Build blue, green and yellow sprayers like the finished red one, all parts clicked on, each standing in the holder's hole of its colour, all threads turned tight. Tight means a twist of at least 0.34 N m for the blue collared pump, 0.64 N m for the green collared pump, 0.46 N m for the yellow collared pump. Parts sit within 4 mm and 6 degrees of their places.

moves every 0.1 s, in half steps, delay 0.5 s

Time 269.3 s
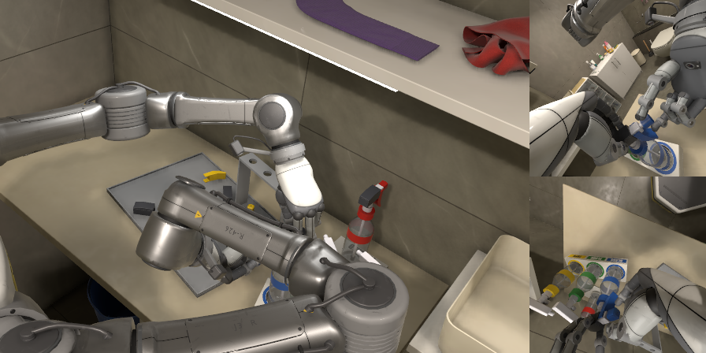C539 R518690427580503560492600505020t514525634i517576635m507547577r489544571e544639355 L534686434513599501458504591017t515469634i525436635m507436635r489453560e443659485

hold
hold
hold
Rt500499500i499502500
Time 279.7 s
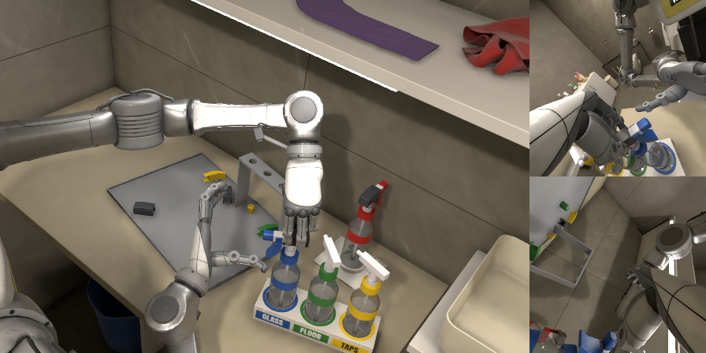C539 R513690442589481542454467582104t506461615i524642612m506643612r489643608e506727321 L534686433511599495502505600016t515470634i528438635m506437635r489453560e452656475

R474506515 Lt507450474
R489502504499498504500 Lt507450474
Lt507450474
R498498500 Lt507450474
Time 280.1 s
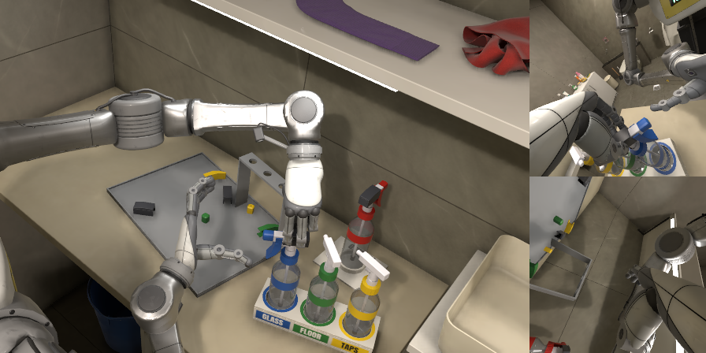C539 R504693448590491544456465583104t506461614i524642612m506643612r489643608e499732329 L534686433511599495502505600016t515470634i528438635m506437635r489453560e452656475

Lt507450474
Rt500501501i499498503m500497502 Lt507450474
Rt501508507i497491511m499475509r499486508 Lt507450474
Rt502517513i494480518m498433502r498443512 Lt507450474i493522489
